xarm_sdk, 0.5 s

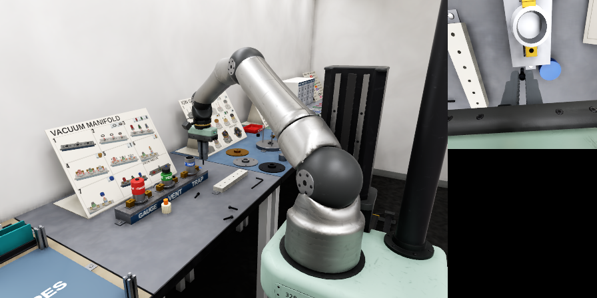R -331 -557 91, 0 0 -100, 0 -100 0, 8. Base. Camera 582 109 494, -81 -50 -31, -53 85 -1
arm.set_servo_cartesian([-331.0, -557.0, 91.0, 180.0, -0.1, -0.2])
arm.set_gripper_position(65)
base.move(0.0, 0.0, 0.0)

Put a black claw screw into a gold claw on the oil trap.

arm.set_servo_cartesian([-302.1, -573.6, 109.1, 180.0, -0.1, -0.2])
arm.set_gripper_position(3)
